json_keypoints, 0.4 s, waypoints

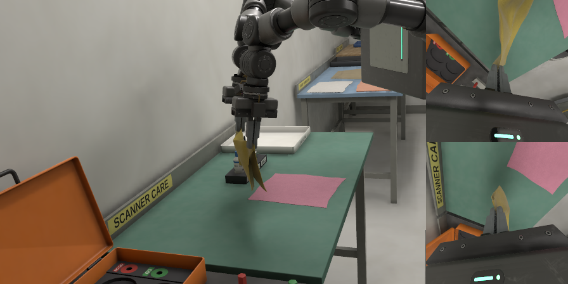R 576 -64 267, 16 3 -99, -99 -3 -16, 2. L 589 127 267, 16 4 -99, -99 -2 -16, 2. Base. Camera 874 1342 625, -14 -95 -27, -98 18 -10
{"right": {"points": [556.8, -67.5, 385.3, 587.1, -63.4, 268.7, 564.9, -64.0, 265.1]}, "left": {"points": [569.6, 123.2, 385.5, 578.1, 127.2, 265.4, 600.3, 127.7, 269.1]}, "base": [0.0, 0.0, 0.000]}

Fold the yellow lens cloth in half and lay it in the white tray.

{"right": {"points": [599.5, -142.7, 388.4, 636.5, -130.4, 274.4, 617.5, -136.3, 269.5]}, "left": {"points": [541.6, 55.5, 388.9, 558.9, 62.0, 270.0, 577.5, 67.7, 274.7]}, "base": [-0.1, 0.0, 0.000]}
